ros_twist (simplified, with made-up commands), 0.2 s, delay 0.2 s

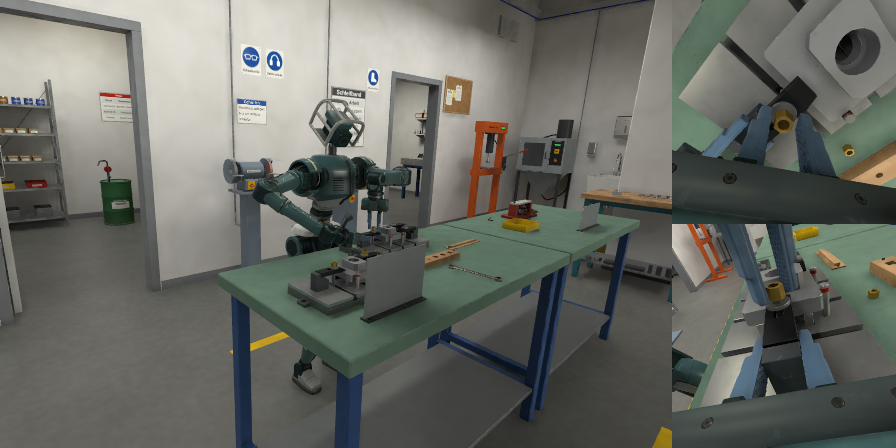R 405 -196 75, 11 97 -21, 99 -11 0, 30. L 412 -142 115, 0 0 -100, 91 42 0, 26. Base. Camera 1372 -1460 502, -65 73 -23, 74 67 3

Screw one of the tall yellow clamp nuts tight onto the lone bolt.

right_twist: {linear: {x: 0.000, y: 0.000, z: 0.000}, angular: {x: 0.00, y: 0.00, z: 0.00}}
right_gripper: {position: 0.000}
left_twist: {linear: {x: 0.001, y: 0.001, z: -0.006}, angular: {x: 0.00, y: 0.00, z: 1.25}}
left_gripper: {position: 0.026}
cmd_vel: {linear: {x: 0.000, y: 0.000}, angular: {z: 0.00}}
